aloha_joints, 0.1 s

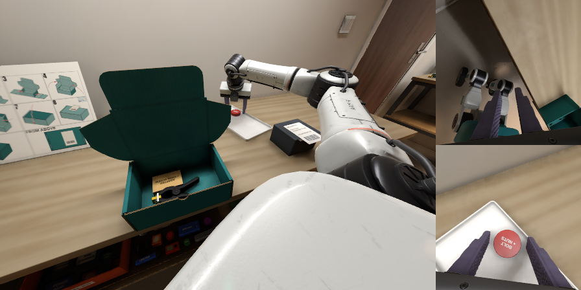R joints 112 75 -109 78 -113 82 68, 500 -660 28, 21 -45 -87, -90 -43 0, 70. L joints 108 49 -85 70 -56 109 -108, 475 268 151, -18 -43 -88, 66 -72 21, 26. Torso joints 197. Base. Head -50 39. Camera 125 -66 358, 50 -60 -63, -77 -64 0
[1.877, 0.862, -1.478, 1.218, -0.973, 1.910, -1.884, 0.20, 1.948, 1.306, -1.897, 1.360, -1.970, 1.425, 1.189, 0.54, 0.197, 0.000, 0.000, 0.000, -0.874, 0.680]

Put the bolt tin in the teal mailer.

[1.876, 0.859, -1.479, 1.215, -0.974, 1.911, -1.884, 0.20, 1.931, 1.304, -1.900, 1.352, -1.969, 1.404, 1.193, 0.54, 0.197, 0.000, 0.000, 0.000, -0.873, 0.679]
